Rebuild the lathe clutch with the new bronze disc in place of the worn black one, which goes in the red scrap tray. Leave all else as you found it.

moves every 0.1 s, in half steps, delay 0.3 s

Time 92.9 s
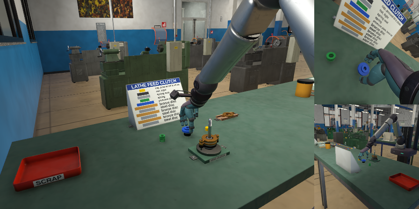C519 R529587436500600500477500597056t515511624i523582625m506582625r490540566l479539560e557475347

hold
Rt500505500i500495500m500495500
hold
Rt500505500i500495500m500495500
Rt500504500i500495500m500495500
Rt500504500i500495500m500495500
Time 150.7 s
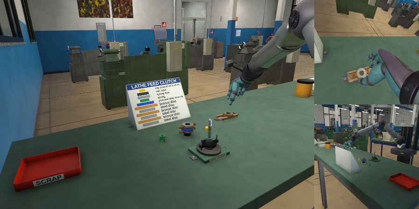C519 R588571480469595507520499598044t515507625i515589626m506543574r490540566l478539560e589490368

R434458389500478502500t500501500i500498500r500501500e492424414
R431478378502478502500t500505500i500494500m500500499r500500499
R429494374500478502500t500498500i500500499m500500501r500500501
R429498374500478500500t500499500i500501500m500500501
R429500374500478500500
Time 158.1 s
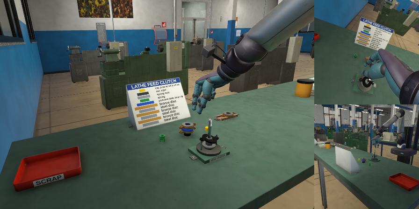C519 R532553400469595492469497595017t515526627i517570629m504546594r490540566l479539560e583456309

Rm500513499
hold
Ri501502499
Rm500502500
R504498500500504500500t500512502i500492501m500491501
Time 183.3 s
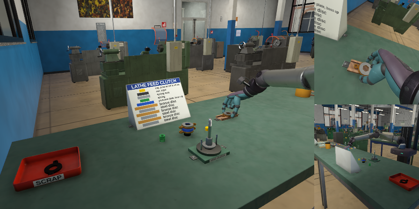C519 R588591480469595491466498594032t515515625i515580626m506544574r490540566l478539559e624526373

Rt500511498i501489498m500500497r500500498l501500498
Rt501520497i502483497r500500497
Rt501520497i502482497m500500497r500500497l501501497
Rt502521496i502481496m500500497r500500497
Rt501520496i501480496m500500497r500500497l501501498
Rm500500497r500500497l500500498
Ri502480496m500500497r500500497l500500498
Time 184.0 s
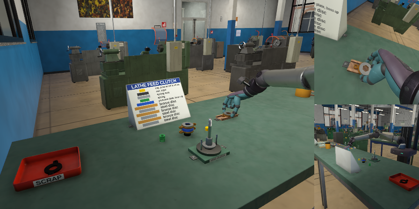C519 R588591480469595491466498594028t515517624i516577625m506544571r490540563l479540556e624527373

hold
Rm500500497r500501497l500501498
hold
Rt501518497i501483497m500500497l500501498
R498500496
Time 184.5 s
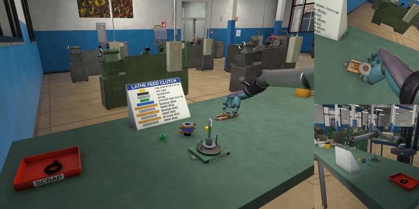C519 R588591480469595491466498594028t515517624i515576625m506544566r490540559l479540553e624527373

R498488496t501518497m500501499r499501499
R498468496t501519496i502483496
R498442496e500478494
R500416496r500502499
R500398496
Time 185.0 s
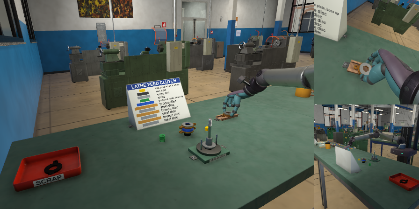C519 R588590480469595491466498594025t515519624i515575625m506544563r490542557l478541551e624526373

R498390494
R492388490
R486394478
R481402464
R471418445
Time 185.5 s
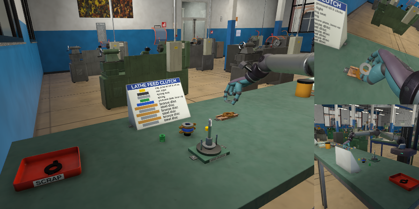C519 R588572480469595491466498594025t515519624i515574625m506545563r490543556l478541551e623519372

R462436429
R454456417
R448474407e528428431
R446488403e524434431
R444496401500502500500e518438432
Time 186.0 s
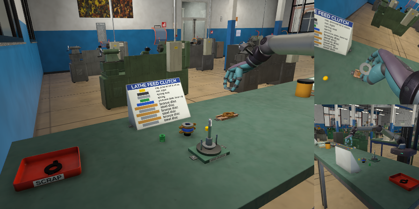C519 R583555471469595491466498594025t515519624i515574625m506545563r490543556l478541551e625505365

R444498401e507438434
R444498401
R444498401
R444498401
R444500401
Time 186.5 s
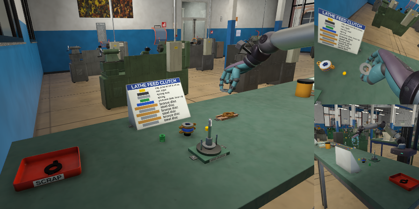C519 R572553452469595492467497594025t515519624i515574625m506545563r490543556l478541551e629490350

R444500401
R444498401
R446498401
R444498401
R446498401
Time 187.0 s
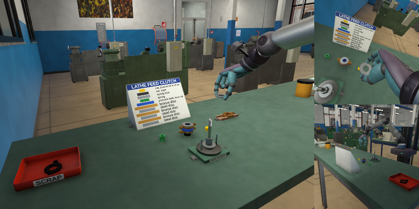C519 R560553432469595492467497594025t515519624i515574625m506545563r490543556l478541551e626478337

R446500405
R450500409
R458506423
R467514439
R479526460
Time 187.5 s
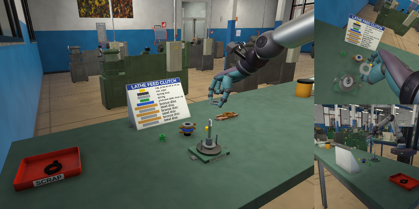C519 R549552412469595492467497594025t515519624i515574625m506545563r490543556l478541551e619468324

R487536476
R494546488
R498552494
R500562498
R500574500
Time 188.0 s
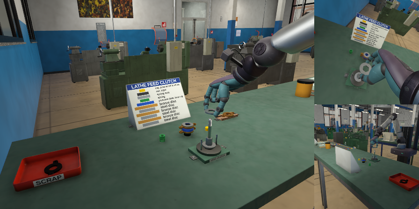C519 R543557401469595492467497594025t515519624i515574625m506545563r490543556l478541551e614464318

R502578498
R500570498
R502552498
R500532498
R502514498500502500500
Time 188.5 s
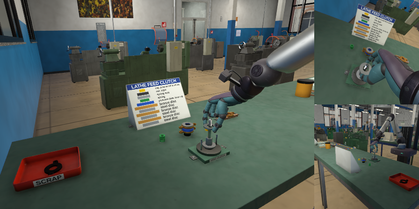C519 R543571401469595491467498594025t515519624i515574625m506545563r490543556l478541551e613466327

R500504498t500518496m500500499
hold
hold
hold
hold
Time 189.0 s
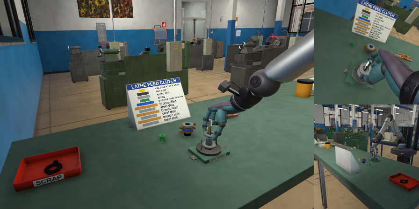C519 R543577401468595491468498595025t515519624i515574625m506545563r490543556l478541551e612468332

hold
hold
R502500500
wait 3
R500486498
R500472498
R502452498
R502436498
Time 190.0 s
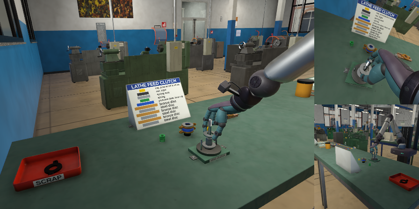C519 R543577401468595492468498595025t514519624i515574625m506545562r490543556l478541551e612468333

R502426498
R500420498e515490446
R502422500e515492452
R504428504t502518496e513494462
R508444518e510498482
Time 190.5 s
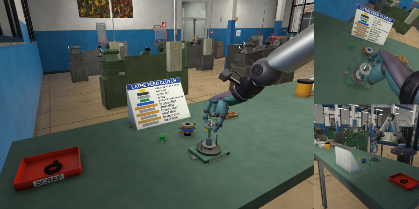C519 R543568401469595492468498595025t514519624i515574625m506545562r490543556l478541551e613466325

R513462532
R521480554
R526490575
R532496591500502500500
R536500599
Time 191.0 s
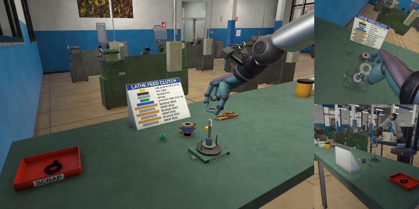C519 R544554404469595492468498595025t514519624i515574625m506545562r490543556l478541551e616465319

R538500601
R538500603502502500500
R538500603502504500500
R538500601
R538498601
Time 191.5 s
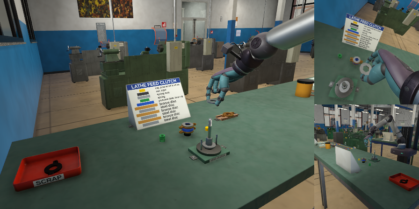C519 R550553422468594491468498595025t514519624i515574625m506545562r490543556l478541551e620471331

R538498601500502500500t503518496i502483497
R538498603
R538498603
R538498601502504500500e494564570
R538498601
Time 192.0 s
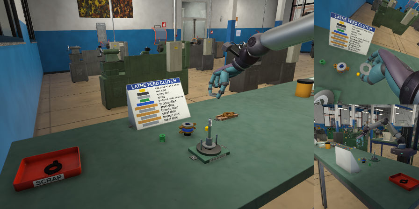C519 R558553444468594492470498595025t515519624i515574625m506545562r490543556l478541551e622481346

R538504601
R536514599
R532530591500502500500
R530546579
R523566563502504498500
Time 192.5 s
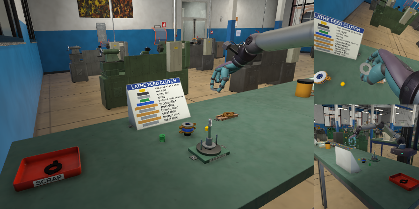C519 R566553466468594493471498596025t516520624i515575625m506545562r490543556l478541551e620494360

R517582546
R511588528
R506586514500502500500
R502570504
R500552498
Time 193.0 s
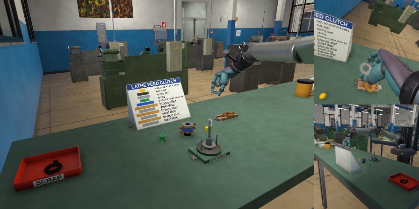C519 R571564482468595493473498596025t516520624i515575625m506545562r490543556l478541551e614510373

hold
R500512496
hold
Rt500517496
hold
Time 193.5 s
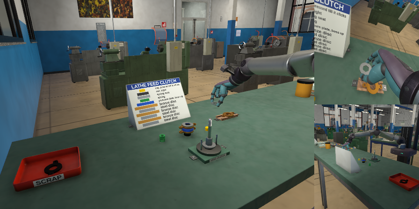C519 R572578484468594493473498596025t516520624i515575625m506545562r490543556l478541551e615517375

hold
hold
hold
hold
hold
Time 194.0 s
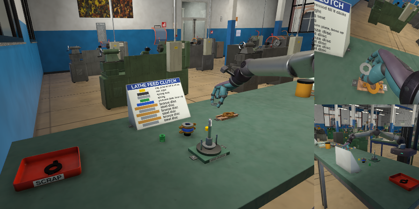C519 R572579484468594493473498596025t515520624i515575625m506545562r490543556l478541551e615517375

R498496496
Re488486500
Re476476501
Re464468501
Re460468503
Re458470503
R500496498e456474503
Re456478503
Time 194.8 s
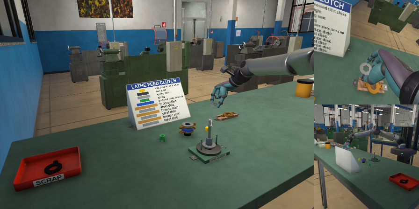C519 R572579484468594493473498596025t515520624i515575625m506545562r490543556l478541551e612514375

Re454480503
Re452482505
Re452486505
hold
hold
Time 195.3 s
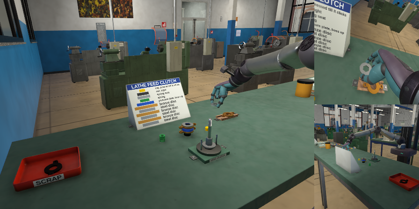C519 R572579484468594493473498596025t515520624i515575625m506545562r490543556l478541551e603509376

hold
hold
Rt502517497i502482496
hold
hold
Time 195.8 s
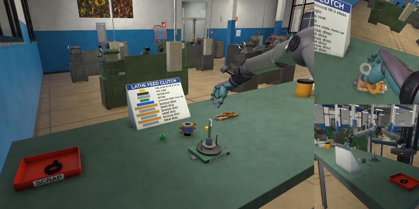C519 R572579484468594493474498596025t515520624i515575625m506545562r490543556l478541551e597507376

R506500496
R516502494
R532506491
R548510487
R560514483
R566518481502502500500
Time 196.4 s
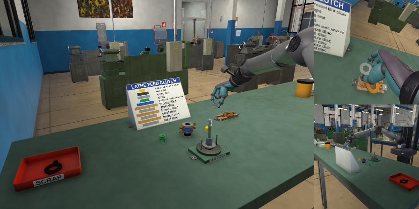C519 R573579484468595493473498596025t515519624i515575625m506545562r490543556l478541551e598507376

R556524483
R544532487
R526534491500500500500
R514532494
R506524496
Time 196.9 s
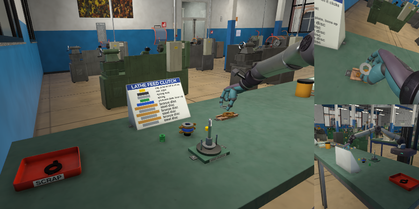C519 R584583481468595494474497597025t515519624i515574625m506545562r490543556l478541551e605507375

R502518498
hold
R498504498i502483497
R498500496t501508499i501492499
Rt500499500i500501500
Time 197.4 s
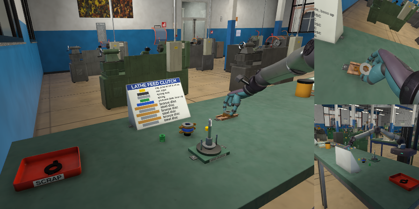C519 R588589480468594494474498597025t515519624i515574625m506545562r490543556l478541551e607510375

R500500498t500498500i500502500
R500500498t500496500i500504500
Rt500492500i500508500m500499503r500498502l500499502
Rt500491500m500499506r500499504l500499503
Rt500495500i500504500m500500506r500498507l501497504
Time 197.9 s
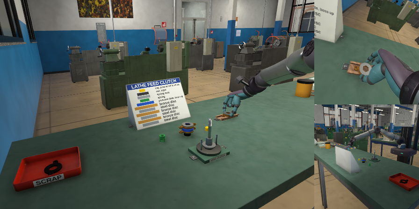C519 R588590480468595494474498597028t515517624i515576625m506545562r490543556l478541551e607511376

Rt500499500m500500506l501499505
Rm500500506r500500503
Rr500500502l500501503
Rr500500502l500500502
Rm500500501
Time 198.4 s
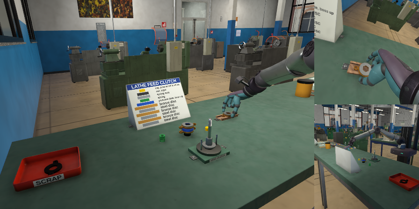C519 R588590480468595494474498597040t515509624i515584625m506544569r490541562l479539556e607511376

Rr500499501
Rr500499501
R500498498500498500500
R500498498500492500500
R500498498500486500500
R502498500500478500500
R502500500500474500500
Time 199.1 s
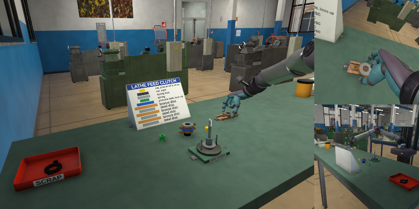C519 R588590480468594493474498596039t515509624i515584625m506544574r490540566l478539559e607511376

R502502500500478500500
R502506498500486500500
hold
R500502498
hold
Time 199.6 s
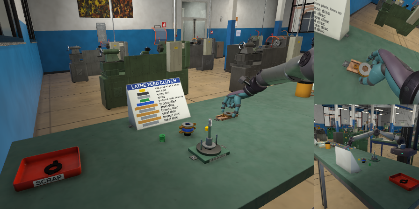C519 R588590481469595489460498592039t515509624i515584625m506544574r490540566l478539559e608518378

hold
hold
Rt500505500i500495500
hold
Ri500495500
Rt500504500i500495500
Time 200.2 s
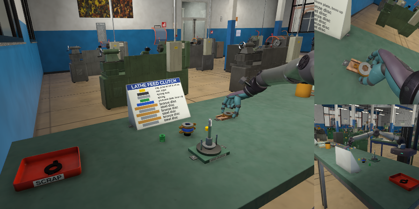C519 R588591481469594488458498591039t515509624i515584625m506544574r490540566l478539559e608520379

Rt500499500i500495500
Rt500501500i500499500
Rt500508499i501492499m500500499r500500499
Rt501517498i502485498m500500497r500500497l501500497
Rt501520497i502481496
Rm500500497r500500497
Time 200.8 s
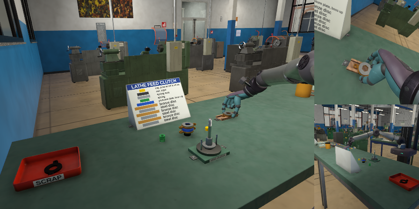C519 R588591481469594488458498591032t515513624i515577626m506544574r490540566l478539559e608520379

Rt501521496i502480495m500500497r500500497l501501498
Ri502480496m500500497l501501498
Rm500500497r500500497l500500498
Rm500500497l500500498
Rm500500497r500501497l500500498
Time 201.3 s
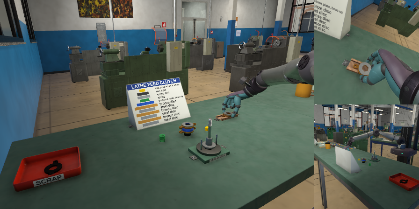C519 R588591481469594488458498591029t515515624i515575625m506544569r490540561l479540555e608520379

hold
Rm500501497l500501499
R500490496
R500480496r500501499l500501499
R500458496
R500434498
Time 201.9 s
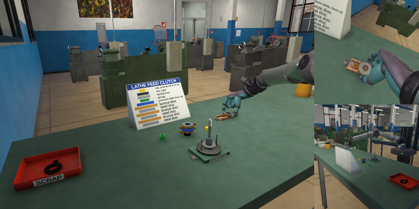C519 R588591481469594488458498591029t515516624i515576625m506544564r490541557l479540552e608520379

R500412498t502520497r499501499l500501499
R498398498
R496390492
R494386486500502500500
R487392474
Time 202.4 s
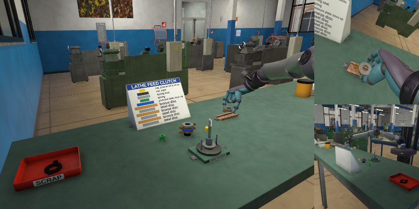C519 R588583481469594488458498591030t515516624i515576625m506545563r490542556l478541551e608516377

R479404462
R467420445
R460438429
R452458415500502500500e484394428
R448476405
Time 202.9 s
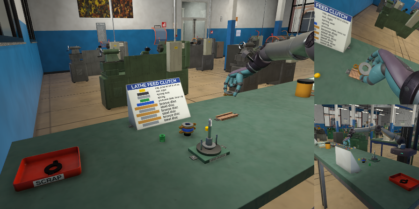C519 R587561478469595489459498591030t515516624i515576625m506545563r490542556l478542551e606503373

R444488401
R444494399
R444496399
R444496401
R444498401500502500500
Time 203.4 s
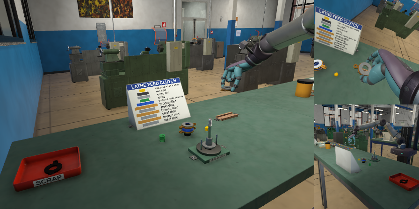C519 R577553462469595489460498592030t515516624i515576625m506545563r490542556l478542551e603482358

R444498401
R444498401
R446498401t503521496r500501500
R444498401
R444498401
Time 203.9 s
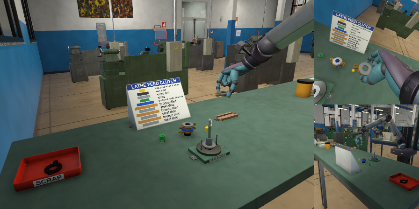C519 R566553441469595490461497592030t515516624i515576625m506545563r490542556l478542551e600469342

R444498401
R446498403500502500500
R448498405
R452498411
R460504423
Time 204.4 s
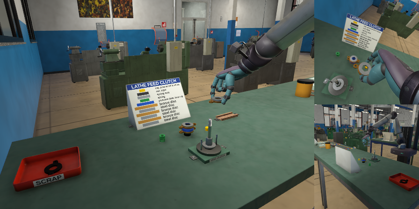C519 R554553421469595490461497592030t515516624i515576625m506545563r490543556l478542551e595461327

R467512441498500500500
R479524460
R488536478
R496546488
R500554494
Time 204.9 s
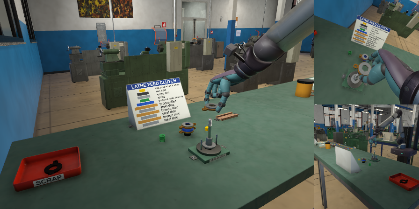C519 R545554404469595490462497593030t516516624i515576625m506545563r490543556l478542551e589457314

R502564498
R502576500
R502576498
R502568498
R502548498
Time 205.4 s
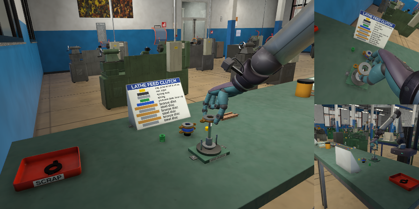C519 R543563401469595489462498593030t516516624i515576625m506545563r490543556l478542551e592458319

R502528498
R500512498
hold
R500500498
hold
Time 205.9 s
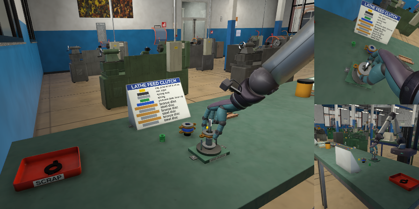C519 R543576401469594489462498593030t516516624i515576625m506545563r490543556l478542551e601464331

hold
hold
Rt501520496
hold
R502498500
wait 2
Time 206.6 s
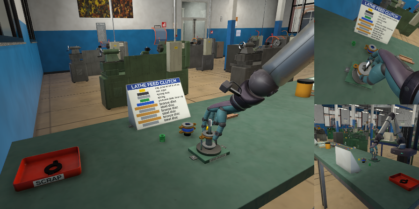C519 R543577401469595489462498593030t515516624i515576625m506545563r490543556l478542551e602464332

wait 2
Re492498498
Re480496496
Re470492495
Re472492495
R502498498
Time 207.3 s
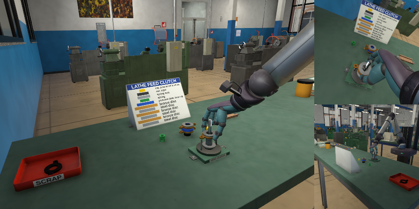C519 R543577402469595489462498593030t515516624i515576625m506545563r490543556l478542551e602464332

hold
hold
hold
hold
R500502498502504500500
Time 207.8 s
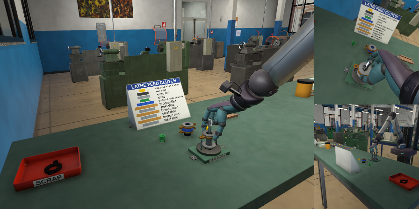C519 R543577402469595489462498593030t515516624i515576625m506545563r490543556l478542551e598463331

R500508498502506500500e512506506
R502512498e516510512
R502514498
R502518498
R502520498
R500522498e543526527
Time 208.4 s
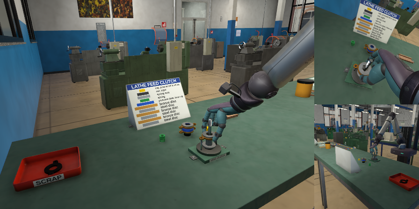C519 R543578402469595491464497593030t515516624i515576625m506545563r490543556l478542551e599464332

R500522498e541526525
R500520498e532522523
R502518498e518516518
R502512498e506510512
R500508498t501516497i502485497
